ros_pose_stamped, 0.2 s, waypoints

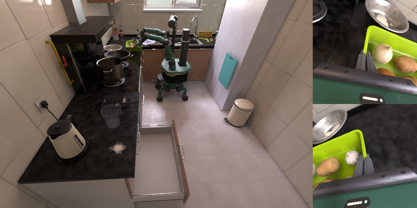R 657 -308 901, 76 16 -63, 7 -98 -17, 3. L 633 23 901, 77 -5 -63, 7 -98 16, 3. Base. Camera 427 2192 1607, -5 -76 -64, -100 6 1
right_pose: {position: {x: 0.6572, y: -0.3082, z: 0.9012}, orientation: {x: -0.902, y: 0.002, z: -0.422, w: 0.091}}
right_gripper: {position: 0.0026}
left_pose: {position: {x: 0.6334, y: 0.0226, z: 0.9015}, orientation: {x: 0.901, y: 0.065, z: 0.424, w: 0.060}}
left_gripper: {position: 0.0026}
base: {forward: 0.0000, left: 0.0000, turn_left: 0.000}

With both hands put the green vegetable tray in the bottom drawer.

right_pose: {position: {x: 0.6190, y: -0.3081, z: 0.9086}, orientation: {x: -0.904, y: 0.021, z: -0.419, w: 0.078}}
right_gripper: {position: 0.0003}
left_pose: {position: {x: 0.6103, y: 0.0224, z: 0.9090}, orientation: {x: 0.903, y: 0.044, z: 0.423, w: 0.065}}
left_gripper: {position: 0.0004}
base: {forward: 0.0000, left: -0.0001, turn_left: 0.000}
